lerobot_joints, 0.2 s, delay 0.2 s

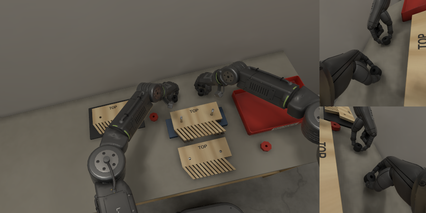R joints 86 19 -107 53 116 -38 -17, 670 -60 26, -9 9 -99, 74 67 0, 12, tips 12 23 104, 13 57 105, 5 37 53, -8 36 47, -18 35 43. L joints 86 19 -107 55 115 -37 -15, 667 62 24, -9 -10 -99, -75 66 0, 12, tips 13 -22 104, 13 -57 105, 5 -38 53, -9 -36 47, -18 -35 43. Torso joints 673. Base. Camera 253 107 814, 44 3 -90, -17 -98 -11
{"right_j1.pos": 85.6, "right_j2.pos": 18.7, "right_j3.pos": -106.6, "right_j4.pos": 52.7, "right_j5.pos": 115.7, "right_j6.pos": -38.2, "right_j7.pos": -17.1, "right_grip.pos": 14, "right_thumb_x.pos": 12.1, "right_thumb_y.pos": 22.8, "right_thumb_z.pos": 104.2, "right_index_x.pos": 12.8, "right_index_y.pos": 56.8, "right_index_z.pos": 105.0, "right_middle_x.pos": 5.4, "right_middle_y.pos": 37.3, "right_middle_z.pos": 52.8, "right_ring_x.pos": -8.4, "right_ring_y.pos": 35.9, "right_ring_z.pos": 47.0, "right_little_x.pos": -18.3, "right_little_y.pos": 35.0, "right_little_z.pos": 42.8, "left_j1.pos": 86.0, "left_j2.pos": 19.5, "left_j3.pos": -107.2, "left_j4.pos": 54.6, "left_j5.pos": 114.6, "left_j6.pos": -37.4, "left_j7.pos": -14.9, "left_grip.pos": 15, "left_thumb_x.pos": 13.3, "left_thumb_y.pos": -22.4, "left_thumb_z.pos": 104.2, "left_index_x.pos": 13.2, "left_index_y.pos": -57.0, "left_index_z.pos": 105.1, "left_middle_x.pos": 5.4, "left_middle_y.pos": -37.7, "left_middle_z.pos": 52.7, "left_ring_x.pos": -8.7, "left_ring_y.pos": -36.0, "left_ring_z.pos": 46.7, "left_little_x.pos": -18.3, "left_little_y.pos": -35.1, "left_little_z.pos": 42.8, "t1.pos": 673.4, "forward.pos": 0.0, "left.pos": 0.0, "turn_left.pos": 0.0}

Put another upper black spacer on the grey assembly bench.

{"right_j1.pos": 84.1, "right_j2.pos": 17.7, "right_j3.pos": -106.0, "right_j4.pos": 50.6, "right_j5.pos": 115.6, "right_j6.pos": -37.8, "right_j7.pos": -18.5, "right_grip.pos": 0, "right_thumb_x.pos": 14.0, "right_thumb_y.pos": 36.8, "right_thumb_z.pos": 100.3, "right_index_x.pos": 14.1, "right_index_y.pos": 44.5, "right_index_z.pos": 101.3, "right_middle_x.pos": 5.4, "right_middle_y.pos": 37.3, "right_middle_z.pos": 52.7, "right_ring_x.pos": -8.9, "right_ring_y.pos": 35.4, "right_ring_z.pos": 46.6, "right_little_x.pos": -18.0, "right_little_y.pos": 35.0, "right_little_z.pos": 42.7, "left_j1.pos": 84.5, "left_j2.pos": 18.6, "left_j3.pos": -106.6, "left_j4.pos": 52.5, "left_j5.pos": 114.5, "left_j6.pos": -36.9, "left_j7.pos": -16.2, "left_grip.pos": 0, "left_thumb_x.pos": 15.3, "left_thumb_y.pos": -36.2, "left_thumb_z.pos": 100.3, "left_index_x.pos": 14.7, "left_index_y.pos": -44.3, "left_index_z.pos": 101.6, "left_middle_x.pos": 5.4, "left_middle_y.pos": -37.7, "left_middle_z.pos": 52.6, "left_ring_x.pos": -9.0, "left_ring_y.pos": -35.4, "left_ring_z.pos": 47.0, "left_little_x.pos": -17.7, "left_little_y.pos": -34.3, "left_little_z.pos": 43.5, "t1.pos": 673.3, "forward.pos": 0.0, "left.pos": -0.1, "turn_left.pos": 0.0}
